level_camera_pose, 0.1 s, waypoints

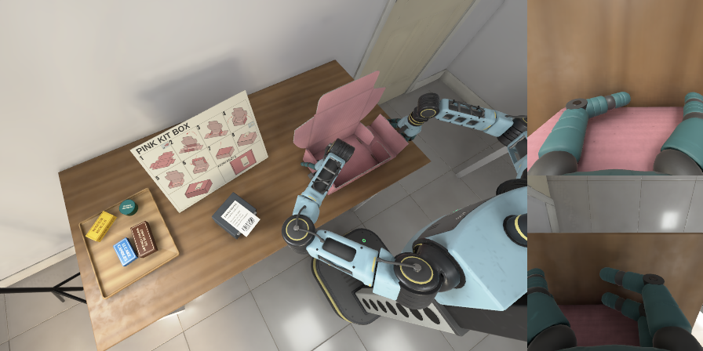R 604 882 584, 5 100 3, 49 0 -87, 66, tips 18 -92 115, 19 -10 116, -19 -10 116, -19 -92 116. L 233 892 384, -13 99 -5, -49 -1 87, 65, tips 19 91 116, 19 10 116, -19 14 114, -19 92 115. Base. Camera 898, 1 91 42, 100 -1 0
R651721396505600503549500413066t500500500i500500500m500500500r500500500 L558723346487599495451499587065t500500500i500500500m500500500r500500500 B500500500

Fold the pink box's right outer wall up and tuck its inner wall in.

R646725394506600503549500413065t500500499r500499499 L559725346492600496451499587065t500501500m500497501r500501499
